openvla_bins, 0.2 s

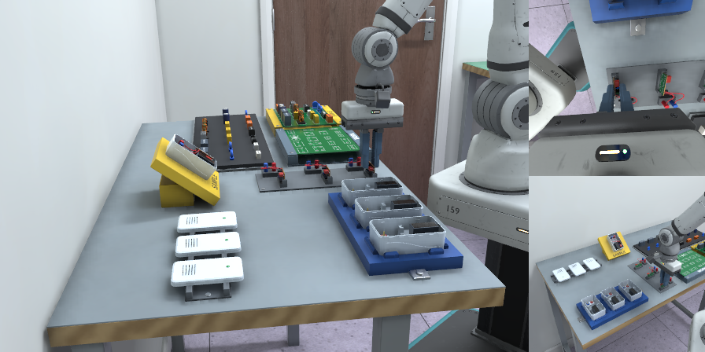R 212 -30 1058, 3 94 35, -99 7 -8, 10. Camera 1200, -3 -94 -34

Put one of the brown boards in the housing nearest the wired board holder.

128 119 125 128 128 128 16
